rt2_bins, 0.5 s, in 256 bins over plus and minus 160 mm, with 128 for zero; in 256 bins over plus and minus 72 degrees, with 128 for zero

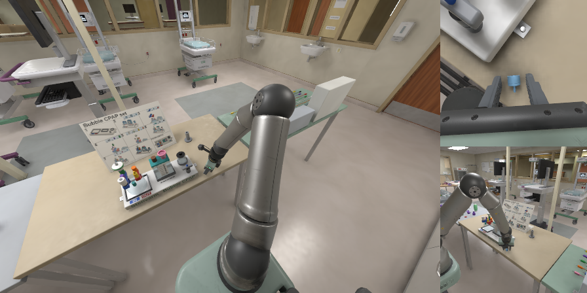R 485 -101 22, 28 25 -92, 67 -74 0, 39. Base. Camera 2 107 707, 61 -38 -69, -52 -85 0

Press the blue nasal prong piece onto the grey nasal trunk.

0 129 129 124 128 128 128 164 128 128 128
